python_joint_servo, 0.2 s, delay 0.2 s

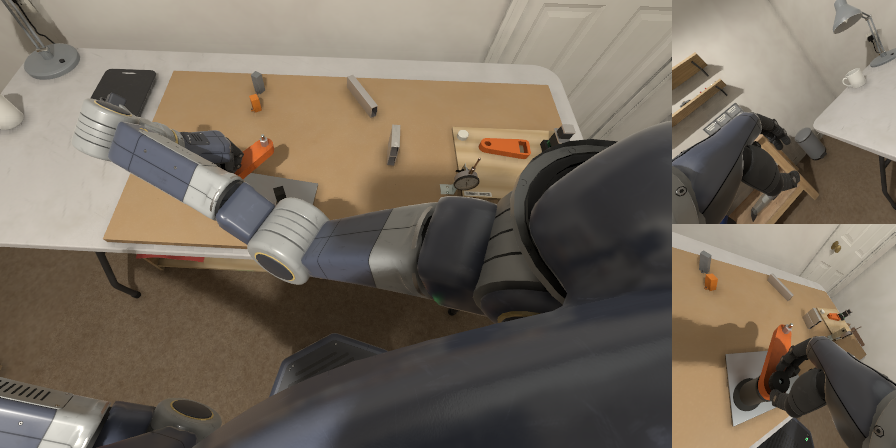R joints -39 58 6 40 -41 -110 105, 555 4 165, 1 0 -100, 20 -98 0, 27, tips 16 26 124, 23 67 125, 6 68 125, -10 43 56, -22 42 51. L joints -3 11 46 112 5 -53 -13, 471 486 231, 42 29 -86, -71 -50 -51, 40, tips 15 -19 125, 24 -74 125, 6 -74 126, -10 -40 66, -21 -39 59. Torso joints 620. Base. Head -27 63. Camera 91 -27 708, 40 -21 -89, -46 -89 0
right.servo_j([-0.673, 1.015, 0.102, 0.697, -0.719, -1.915, 1.827])
right.gripper.move(0.027)
right.move_thumb(0.016, 0.026, 0.124)
right.move_index(0.023, 0.067, 0.125)
right.move_middle(0.006, 0.068, 0.125)
right.move_ring(-0.010, 0.043, 0.056)
right.move_little(-0.022, 0.042, 0.051)
left.servo_j([-0.045, 0.192, 0.797, 1.948, 0.086, -0.919, -0.228])
left.gripper.move(0.040)
left.move_thumb(0.015, -0.019, 0.125)
left.move_index(0.024, -0.074, 0.125)
left.move_middle(0.006, -0.074, 0.126)
left.move_ring(-0.010, -0.040, 0.066)
left.move_little(-0.021, -0.039, 0.059)
torso.move(0.620)
base.move(0.000, 0.000, 0.000)
head.move(-0.475, 1.099)

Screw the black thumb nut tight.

right.servo_j([-0.648, 0.829, 0.015, 1.027, -0.668, -1.791, 1.405])
right.gripper.move(0.033)
right.move_thumb(0.016, 0.022, 0.124)
right.move_index(0.024, 0.071, 0.125)
right.move_middle(0.006, 0.072, 0.125)
right.move_little(-0.021, 0.042, 0.051)
left.servo_j([-0.046, 0.192, 0.797, 1.948, 0.084, -0.919, -0.226])
left.gripper.move(0.041)
left.move_thumb(0.015, -0.020, 0.125)
left.move_little(-0.022, -0.039, 0.059)
